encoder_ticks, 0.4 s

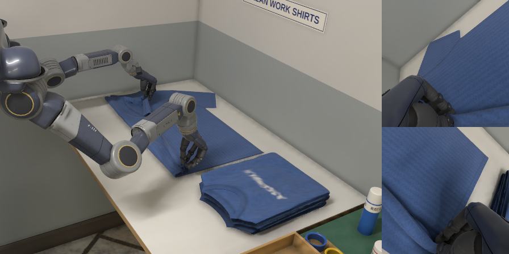R joints 24 54 -54 63 34 -83 22, 596 -184 838, -34 0 -94, 94 0 -34, 0, tips 14 39 124, 22 51 126, 2 49 125, -12 47 122, -28 49 109. L joints 25 58 -34 40 32 -55 -5, 714 321 846, 0 0 -100, -100 1 0, 0, tips 14 -42 124, 22 -50 126, 5 -51 126, -12 -47 122, -28 -49 110. Torso joints 579. Base. Camera -146 -1288 1692, 50 73 -47, 84 -53 7
2323,2662,1437,2759,2440,1105,2299,0,14,39,124,22,51,126,2,49,125,-12,47,122,-28,49,109,2334,2706,1659,2501,2408,1423,1987,0,14,-42,124,22,-50,126,5,-51,126,-12,-47,122,-28,-49,110,579,0,0,2048

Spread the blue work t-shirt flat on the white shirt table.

2318,2660,1438,2745,2438,1117,2296,0,21,76,103,19,27,115,5,41,120,-12,47,122,-28,49,109,2344,2683,1657,2520,2401,1428,1987,0,20,-81,102,18,-27,114,5,-39,119,-12,-48,122,-28,-49,110,579,0,0,2048
